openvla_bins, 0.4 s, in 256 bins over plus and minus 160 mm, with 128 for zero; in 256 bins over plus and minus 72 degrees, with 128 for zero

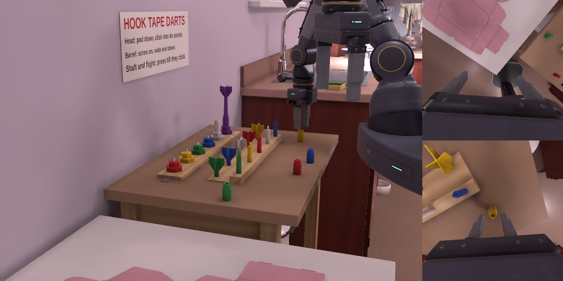R 294 -54 1618, 1 97 26, 68 -19 71, 37. L 208 -88 820, 1 97 26, -18 -25 95, 110. Camera 1266, 0 -97 -26

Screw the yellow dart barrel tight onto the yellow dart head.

128 145 133 128 128 128 85 128 128 128 128 128 128 255
